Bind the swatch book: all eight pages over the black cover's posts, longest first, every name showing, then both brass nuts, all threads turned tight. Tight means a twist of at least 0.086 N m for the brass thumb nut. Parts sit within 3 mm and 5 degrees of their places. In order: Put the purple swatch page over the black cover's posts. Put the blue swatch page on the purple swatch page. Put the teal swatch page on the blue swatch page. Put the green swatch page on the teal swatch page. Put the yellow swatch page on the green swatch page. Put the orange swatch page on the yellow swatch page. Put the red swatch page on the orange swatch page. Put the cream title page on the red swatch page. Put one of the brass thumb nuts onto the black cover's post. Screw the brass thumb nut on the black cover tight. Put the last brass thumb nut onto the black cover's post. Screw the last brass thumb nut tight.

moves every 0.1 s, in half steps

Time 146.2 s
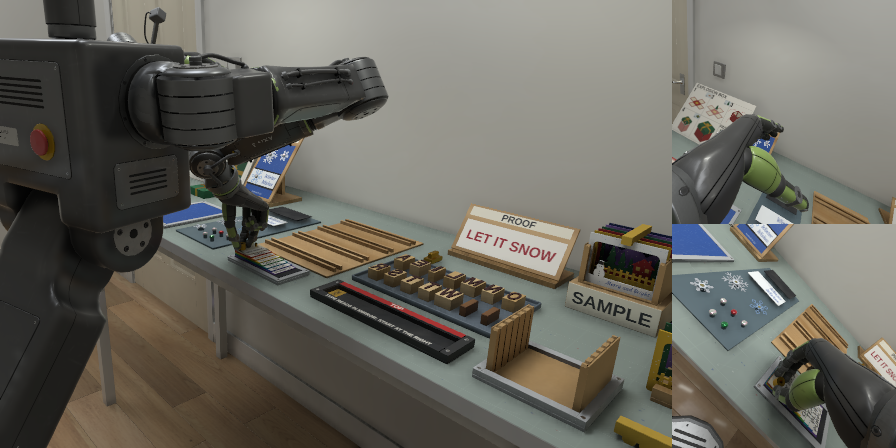C517 R454593509500600500553500585010t515534624i524559625m507559625r490541565l479539559e509512481 L434516566585552508493526404096t515512623i521394624m504394625r487393622l472396602e356565539

R500498497500504500500t501509497i499493498m499494498r500500497l501501497
R500498497500532500500t501509498r500500497
R499498499500564500500l500500498
R497500500501590499500t501511497r500500497l500500498
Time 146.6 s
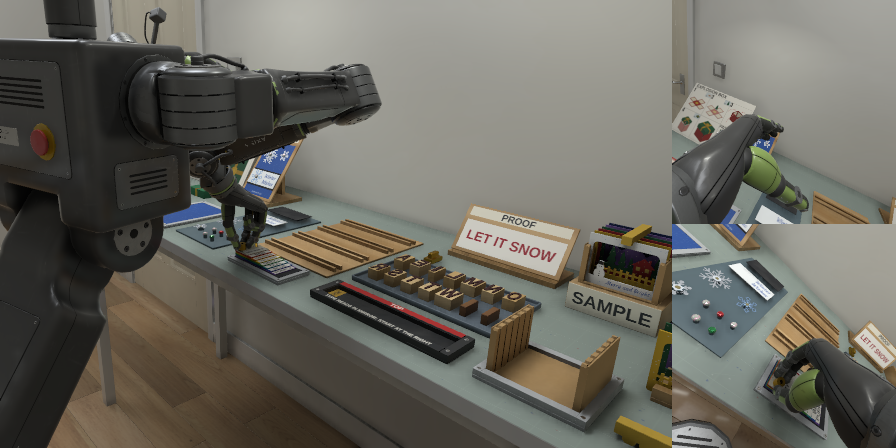C517 R454593509500600500566500575008t515534624i524557625m506558625r490541562l479540556e506516484 L435516566585552508493526404096t515512623i521394624m504394625r487393622l472396602e356565539

R499500499500608497500t502512496m500494497l500500498e438518543
R499500499500616500500t502514496i498494498m500493497r500501497l500501498e432480543
R497498500501618499500i498493498l500501498e442464533 Le499500499
R499498499500618500500t503512496r500501497l500501498e465490516
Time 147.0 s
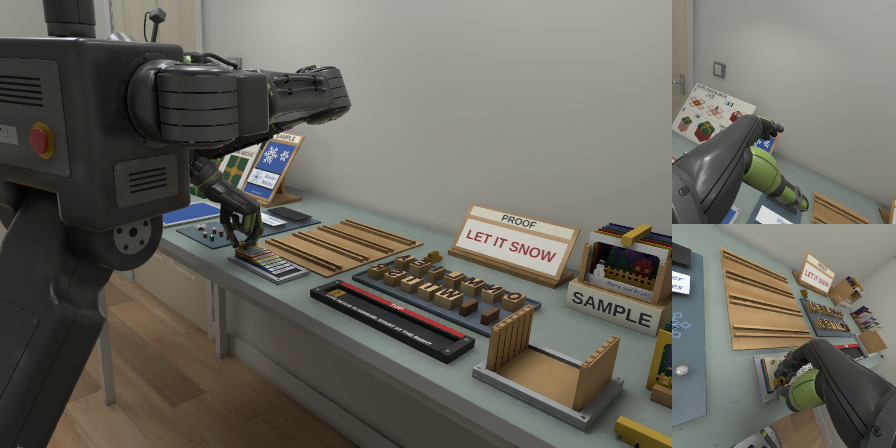C517 R454593510500600500600500505007t514536624i524557625m506557625r490541559l478541554e493515492 L434516566585552508493526404096t515512623i521394624m504394625r487393622l472396602e355565539

R500498500500618500500e487510507
R501498499500618500500e503508500
R499498499501616501500i498492497r500501499l500501499
R499498499501616501500
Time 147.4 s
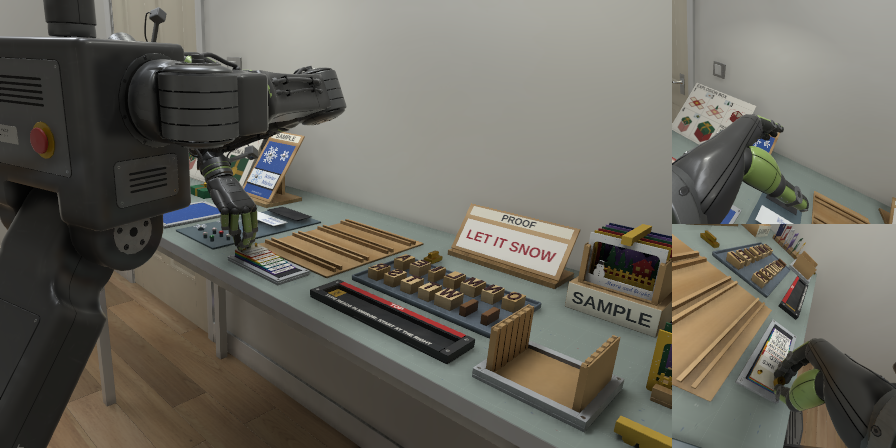C517 R454593510500600500559500419006t514536623i524558626m506557625r490542557l478542552e493517492 L435516566585552508493526404096t515512623i521394624m504394625r487393622l472396602e355565539

R500498497500616500500e544518476
R499498499500618500500e554524466 Le501502501
R499498499501616499500t503509497i498493497m500494497r499501499
R500498497503616500500t503511496i498492497
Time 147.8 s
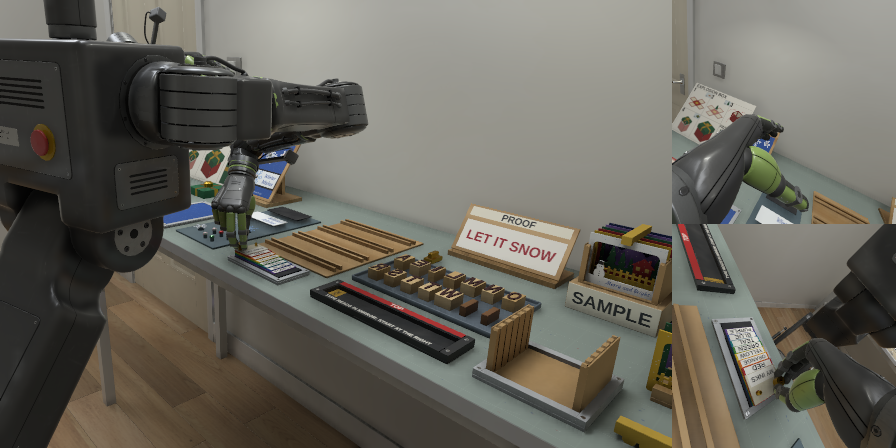C517 R454593510501600500475500403007t515536624i524558626m506556625r490543556l478542551e504522485 L435516566585552508493526404096t515512623i521394624m504394625r487393622l472396602e356565539

R500500497501614501500t502510497m500495498
R501498499501600501500t502509498i499493498m500497499
R500498497500580500500
R499498499500544500500t502509497
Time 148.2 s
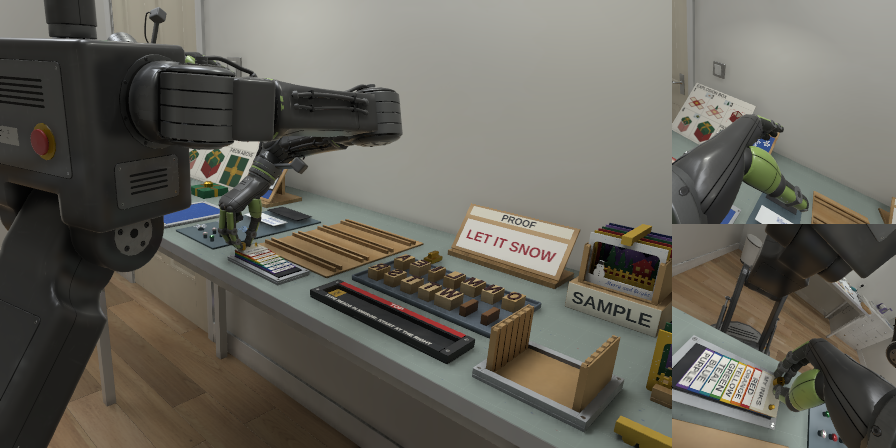C517 R454593510500600500416500445007t515535624i524557625m506556625r489543556l478542551e517523473 L435516566585552508493526404096t515512623i521394624m504394625r487393622l472396602e356565539

R499498499501516501500
hold
hold
R499498499500492500500t502509498i498495499
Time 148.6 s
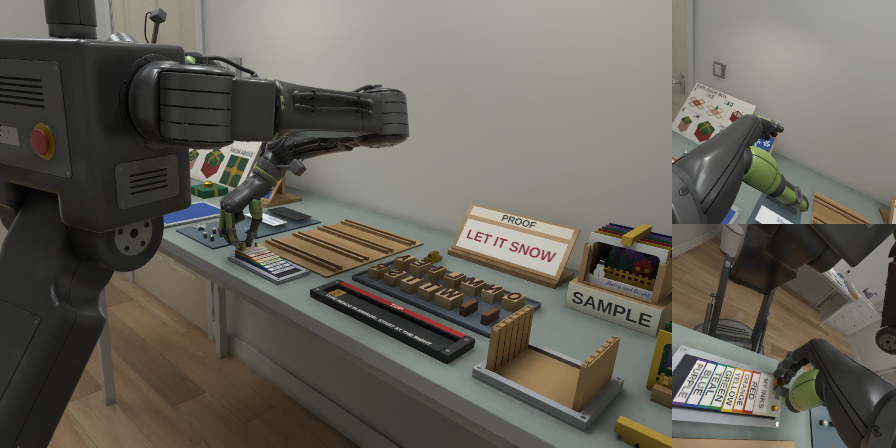C517 R454593510500600500412500452007t515535624i524557625m506556625r489543556l478542551e519523471 L435516566585552508493526404096t515512623i521394624m504394625r487393622l472396602e356565539

R499498499500482500500t500503499i499498499m500499499
R497498500500458500500t500499500i500501500m500501500
R496498499501434499500t500497500i500503500m500504500
R497498497501410499500t500496500i500504500m500505500
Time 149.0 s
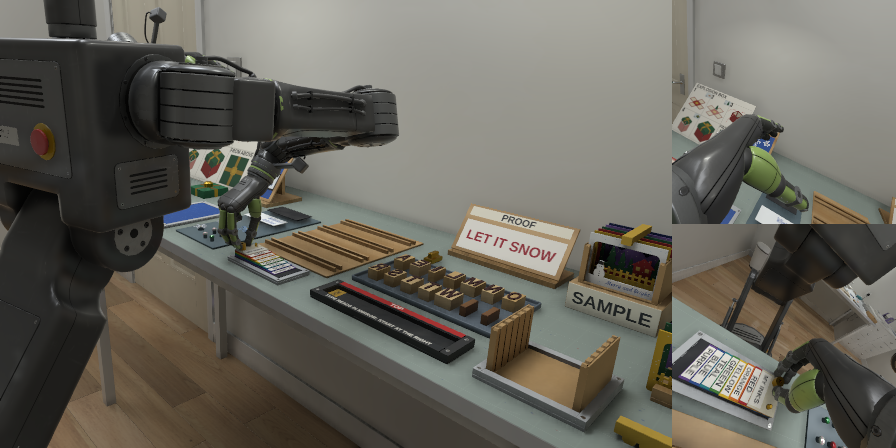C517 R454593510500600500425500434010t515533624i524559626m506557625r489543556l478542551e514523476 L435516566585552508493526404096t515512623i521394624m504394625r487393622l472396602e356565539

R500498497500392500500
R500498497499384499500t500499500
R500498497499382499500i500502500m500503500r500498504l501498502
R501498496500382500500l500499502
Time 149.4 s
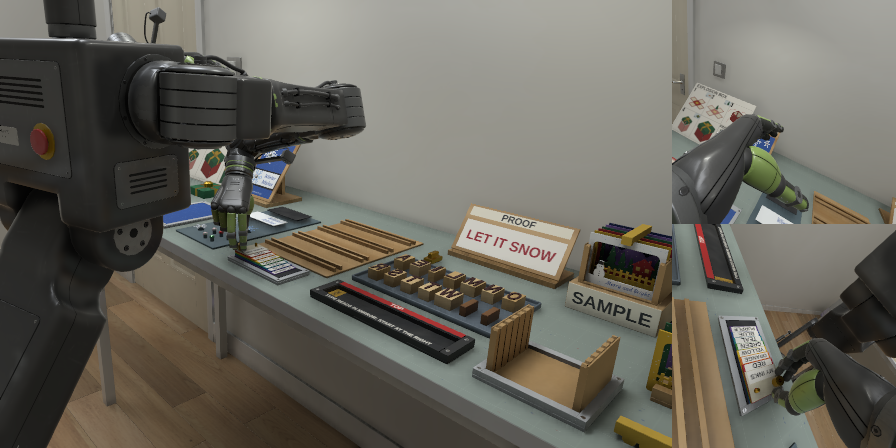C517 R453593510500600500506500400017t515530624i524562626m506562625r490542556l478542551e500522488 L434516566585552508493526404096t515512623i521394624m504394625r487393622l472396602e356565539

R501498496500384500500r500498507l500499504e451472530
R503496497501386499500l500499503
R503498497499386499500t500499500r500500503l501498504
R501498496499386499500r500500502l501499504e489480506
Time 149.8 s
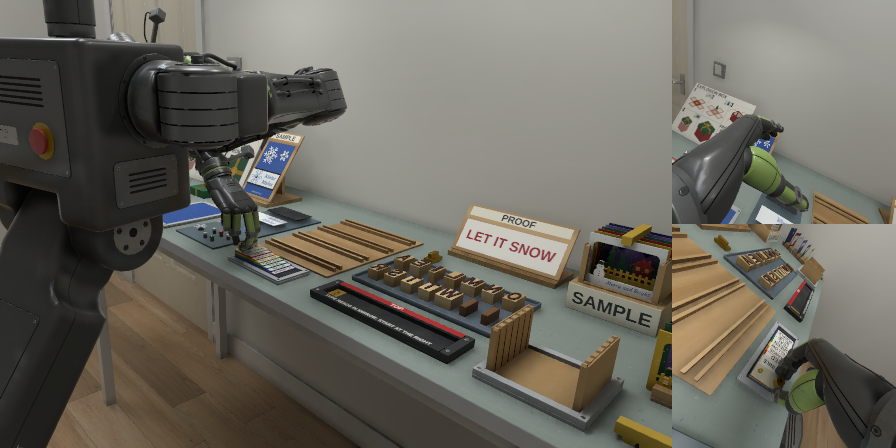C517 R454593510500600500580500440018t515530624i524563626m506564625r490540563l478540556e492516493 L434516566585552508493526404096t515512623i521394624m504394625r487393622l472396602e356565539

R501498496500384500500r500500502l501499503
R501498496500386500500r500500502
R503498497500386500500r500500502l500500501e521472487
R501498499500384500500
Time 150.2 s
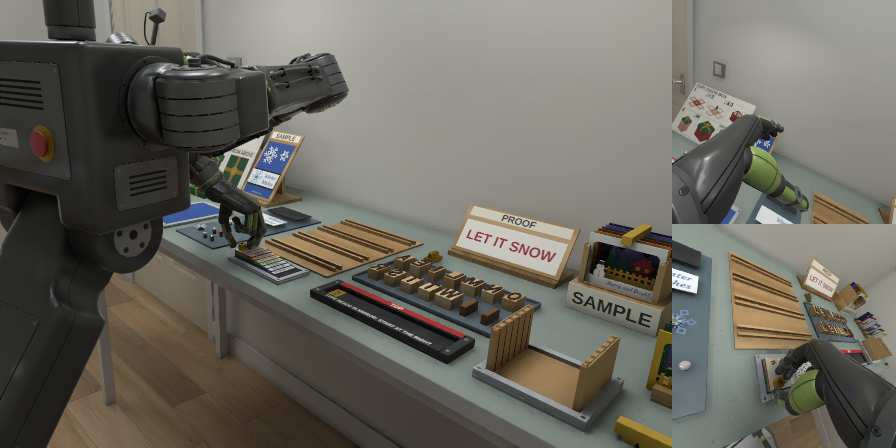C517 R454593510500600500598500522019t515529624i524563626m506564625r490540565l479539559e494510492 L434516566585552508493526404096t515512623i521394624m504394625r487393622l472396602e356565539

R501498499499388501500e556486466
R500498497499402501500e575516453
R500498497500422500500e572534450
R500500497503456500500
